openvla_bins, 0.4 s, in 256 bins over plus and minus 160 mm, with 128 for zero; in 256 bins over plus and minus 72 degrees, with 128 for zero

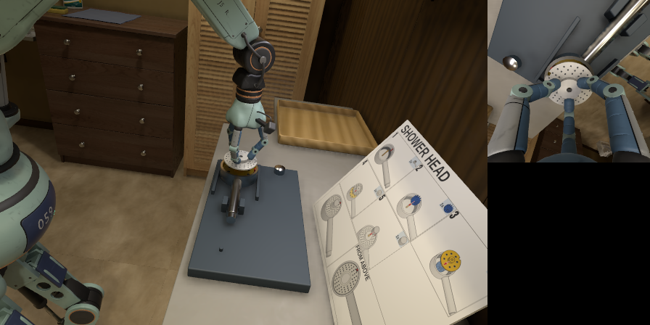R -6 -21 858, -11 85 52, -99 -5 -13, 31, tips 0 -23 146, 22 11 147, -19 12 145. Base. Camera 521, 12 -85 -52

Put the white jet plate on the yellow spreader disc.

127 135 133 128 128 128 28 128 128 128 127 129 127 127 127 129 128 128 128
